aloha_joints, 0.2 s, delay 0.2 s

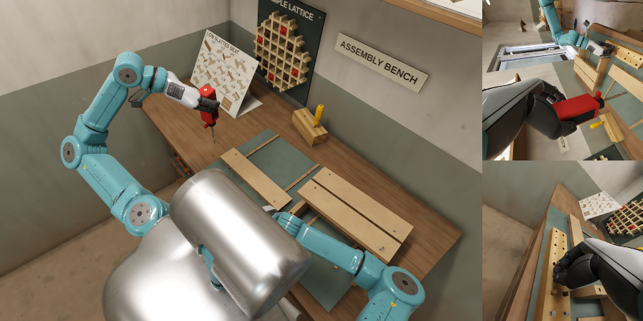R joints 78 11 -92 114 44 -67 50, 354 106 73, 0 0 -100, 52 85 0, 0, tips 15 40 124, 24 53 125, 6 54 125. L joints 119 96 -61 115 124 -76 -73, 379 382 451, 79 5 -62, -7 100 0, 36, tips 16 -21 124, 24 -72 126, 6 -71 125. Torso joints 315. Base. Camera -25 -134 959, 47 44 -77, 69 -73 0
[2.073, 1.669, -1.067, 2.000, 2.171, -1.327, -1.268, 0.37, 0.016, -0.021, 0.124, 0.024, -0.072, 0.126, 0.006, -0.071, 0.125, 1.363, 0.187, -1.607, 1.984, 0.761, -1.161, 0.869, 0.00, 0.015, 0.040, 0.124, 0.024, 0.053, 0.125, 0.006, 0.054, 0.125, 0.315, 0.000, 0.000, 0.000]

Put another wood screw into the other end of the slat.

[2.074, 1.669, -1.066, 1.999, 2.171, -1.328, -1.267, 0.21, 0.020, -0.057, 0.111, 0.021, -0.052, 0.120, 0.006, -0.053, 0.118, 1.404, 0.183, -1.564, 2.008, 0.820, -1.201, 0.866, 0.00, 0.016, 0.043, 0.123, 0.023, 0.052, 0.125, 0.006, 0.052, 0.125, 0.315, 0.000, 0.000, 0.000]
